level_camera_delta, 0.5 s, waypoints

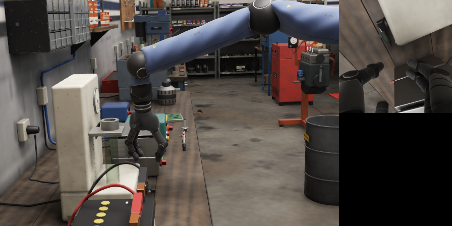R -94 500 1662, 4 98 19, -89 -5 46, 59, tips 0 -42 177, 15 40 178, -15 40 178. Camera 614, -1 20 98, 100 3 0

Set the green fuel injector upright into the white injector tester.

R514548450478560517522t500489500i500511500m500511500
